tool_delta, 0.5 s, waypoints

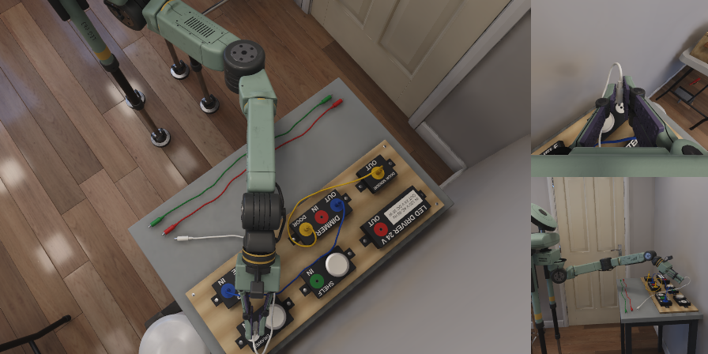R -21 839 -80, -5 52 -85, -100 -2 5, 11. Base. Camera 1011, 0 96 26, 100 0 0

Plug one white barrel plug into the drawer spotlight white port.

R448507571501514501489 B500500500
